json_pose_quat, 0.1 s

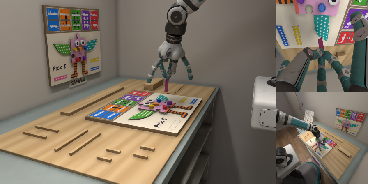R 492 -113 126, 20 -25 -95, 62 -72 33, 0, tips 0 -6 146, 89 -29 145, 6 6 147, -6 6 147, -89 -29 145. Base. Camera 174 867 336, 40 -88 -27, -91 -42 0
{"arm": {"position": [0.492, -0.113, 0.126], "rotation": [0.156, 0.925, 0.342, 0.053], "gripper": 0.000, "thumb": [0.000, -0.006, 0.146], "index": [0.089, -0.029, 0.145], "middle": [0.006, 0.006, 0.147], "ring": [-0.006, 0.006, 0.147], "little": [-0.089, -0.029, 0.145]}, "base": [0.000, 0.000, 0.000]}

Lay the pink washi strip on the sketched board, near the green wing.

{"arm": {"position": [0.468, -0.063, 0.125], "rotation": [0.167, 0.948, 0.269, 0.041], "thumb": [0.000, 0.001, 0.143], "middle": [-0.001, -0.001, 0.141], "ring": [0.002, -0.001, 0.140], "little": [-0.090, -0.029, 0.145]}}
